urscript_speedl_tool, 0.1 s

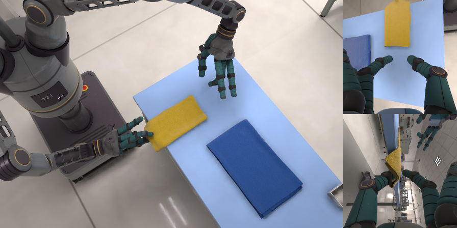R -191 1607 529, 98 0 22, 0 -100 0, 16, tips 0 -24 232, 37 161 210, 0 21 235, -37 164 207. L 110 1461 784, -30 84 -46, -53 25 81, 49, tips 0 40 231, 37 -164 206, 0 -37 234, -37 -161 209. Camera 2396, -4 93 37, 100 5 0

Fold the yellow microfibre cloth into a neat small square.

speedl(in_tool([-0.005, -0.020, 0.006, 0.00, 0.00, 0.00]), a=5) # right
rq_move(245) # right
set_thumb([0.000, 0.021, 0.000]) # right
set_index([0.000, 0.000, 0.000]) # right
set_middle([0.000, -0.022, 0.000]) # right
set_ring([0.000, 0.000, 0.000]) # right
speedl(in_tool([0.000, 0.000, 0.000, 0.00, 0.00, 0.00]), a=5) # left
rq_move(192) # left
set_thumb([0.000, 0.000, 0.000]) # left
set_index([0.000, 0.000, 0.000]) # left
set_middle([0.000, 0.000, 0.000]) # left
set_ring([0.000, 0.000, 0.000]) # left
